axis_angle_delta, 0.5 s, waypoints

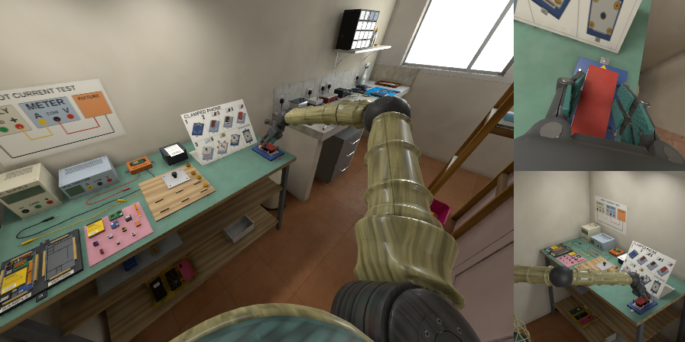R 947 -616 74, 53 10 -84, 18 -98 -1, 57. Base. Camera 124 -46 635, 67 -40 -62, -51 -86 0

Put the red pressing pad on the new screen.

position: 0.0 0.0 -2.4; rotation: -0.25 -0.97 -0.06 0.1; gripper: 4.9
base: 0.0 0.0 0.0
